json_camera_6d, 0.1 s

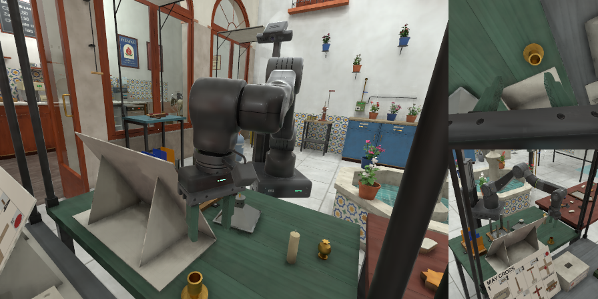R -26 143 379, -7 95 30, -83 11 -55, 60. Camera 1192, 4 -96 -26
{"arm": {"position": [-0.026, 0.143, 0.379], "rotation": [0.551, 0.294, -0.781, -0.831, 0.109, -0.546], "gripper": 0.060}}

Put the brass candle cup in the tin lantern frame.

{"arm": {"position": [-0.047, 0.181, 0.382], "rotation": [0.571, 0.310, -0.760, -0.816, 0.116, -0.566], "gripper": 0.060}}
